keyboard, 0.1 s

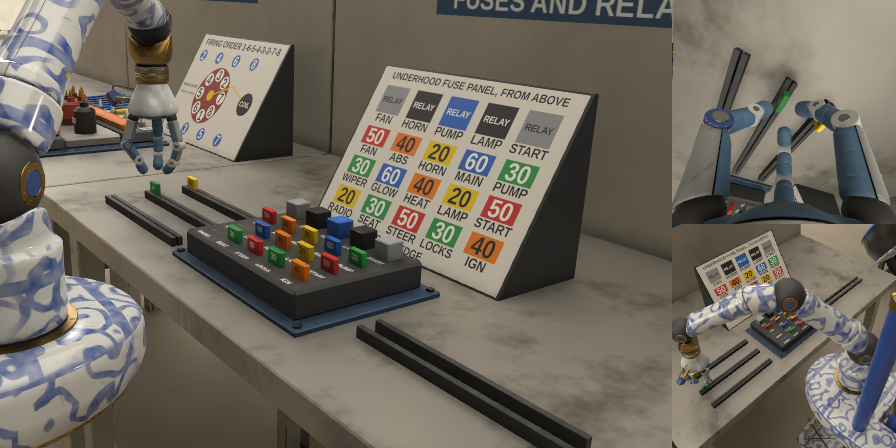R -319 310 1340, 0 100 0, 81 0 59, 31, tips 0 -24 146, 20 12 146, -20 12 146. Base. Camera 1258, 1 29 96, 100 -3 0

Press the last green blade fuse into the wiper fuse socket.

> f1 x1
